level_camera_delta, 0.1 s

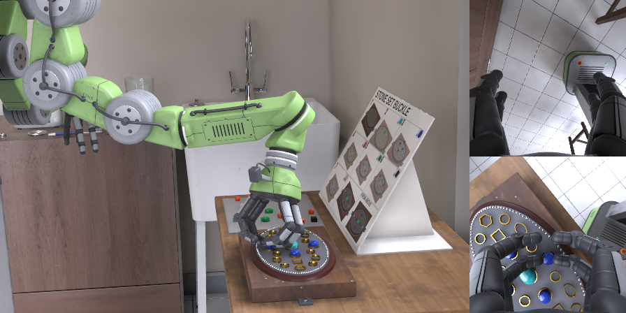R 35 491 1351, -23 91 -35, -83 0 55, 12, tips 18 -14 131, 18 14 130, -18 15 130, -18 -14 130. L -459 455 2163, 0 100 0, 48 0 -88, 126, tips 18 74 147, 18 -74 147, -18 -74 147, -18 74 147. Base. Camera 541, -1 23 97, 100 4 0

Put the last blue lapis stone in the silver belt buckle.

R500502500500500500503t500497500i500503500m500497498r500503498 L500500500500500500500 B500500500
